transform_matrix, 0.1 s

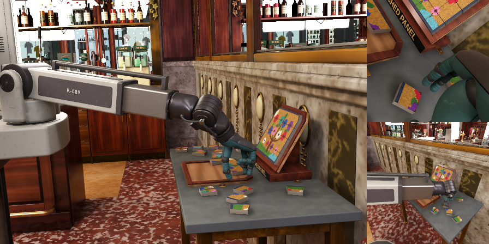R 654 -243 70, 2 1 -100, 92 38 2, 53, tips 15 13 122, 24 81 123, 6 82 123, -8 31 77, -18 31 69. Base. Camera 319 -1304 410, 16 97 -16, 98 -17 -4
matrix: -0.384 0.923 0.017 0.654 0.923 0.384 0.008 -0.243 0.001 0.018 -1.000 0.070; gripper: 0.053; thumb: 0.015 0.013 0.122; index: 0.024 0.081 0.123; middle: 0.006 0.082 0.123; ring: -0.008 0.031 0.077; little: -0.018 0.031 0.069
base: 0.000 0.000 0.000

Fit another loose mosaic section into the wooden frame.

matrix: -0.501 0.865 0.002 0.638 0.865 0.501 0.000 -0.293 -0.001 0.002 -1.000 0.070; ring: -0.008 0.032 0.078; little: -0.018 0.032 0.070
